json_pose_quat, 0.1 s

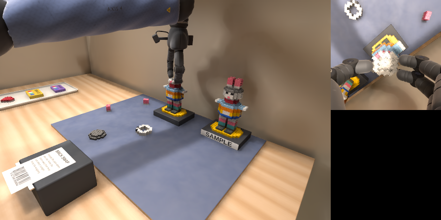R 939 -215 158, -1 1 -100, 69 73 0, 44, tips 0 -35 159, 15 32 160, -15 31 160. Base. Camera 417 -638 356, 67 60 -43, 68 -74 2
{"arm": {"position": [0.939, -0.215, 0.158], "rotation": [0.005, -0.369, -0.929, -0.002], "gripper": 0.044, "thumb": [0.000, -0.035, 0.159], "index": [0.015, 0.032, 0.160], "middle": [-0.015, 0.031, 0.160]}, "base": [0.000, 0.000, 0.000]}

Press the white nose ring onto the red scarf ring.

{"arm": {"position": [0.938, -0.215, 0.154], "gripper": 0.029, "thumb": [0.000, -0.028, 0.156], "index": [0.015, 0.027, 0.159], "middle": [-0.015, 0.025, 0.158]}}
